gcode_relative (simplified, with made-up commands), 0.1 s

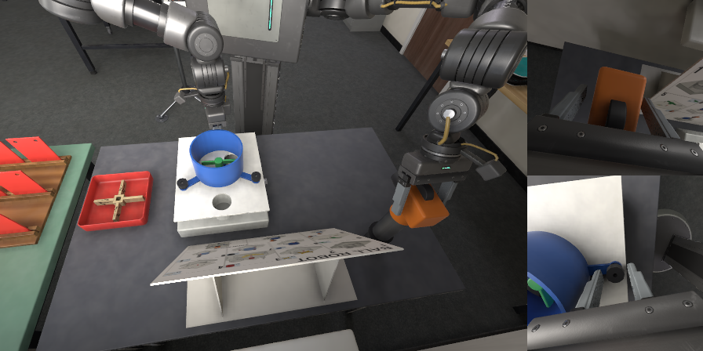R 388 -34 126, 1 0 -100, -90 -44 0, 40. L 606 478 227, 39 12 -91, 30 -95 0, 88. Base. Camera 906 170 667, -58 -5 -81, -16 99 5

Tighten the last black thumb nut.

T1 G91 G1 X0.2 Y0.3 Z0.4 A-0.1 B0.2 C11.5 S40.1
